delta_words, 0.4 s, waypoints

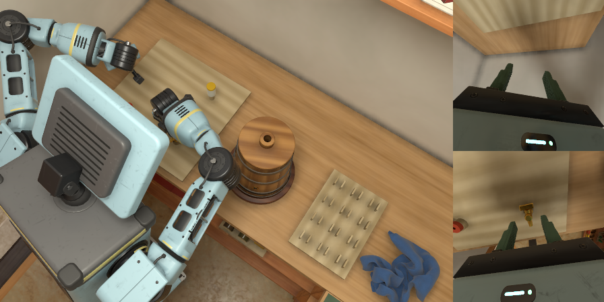R -185 1324 602, 0 100 0, 82 0 -57, 50. L -366 1187 816, -33 78 54, -87 -3 -49, 62. Base. Camera 2292, 0 93 37, 100 0 0

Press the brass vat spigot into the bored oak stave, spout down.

R down 34 near 1 L right 0
